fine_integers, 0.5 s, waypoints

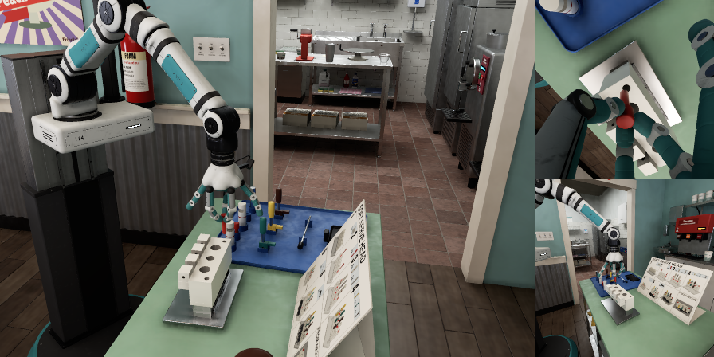R 668 86 197, 0 0 -100, 62 -79 0, 12, tips 0 -14 146, 90 -29 145, 9 12 146, -8 11 146, -100 -32 140. Camera 1489 -606 756, -64 66 -39, 72 70 1
66799,8615,19661,-29680,-10276,38,1236,0,-1395,14554,8958,-2901,14470,880,1158,14595,-832,1132,14569,-9988,-3249,14004

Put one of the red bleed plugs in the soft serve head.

67053,8399,18981,-29726,-10243,-27,0,0,-134,13829,8935,-2892,14480,155,89,13898,-135,194,13911,-10040,-3240,14001
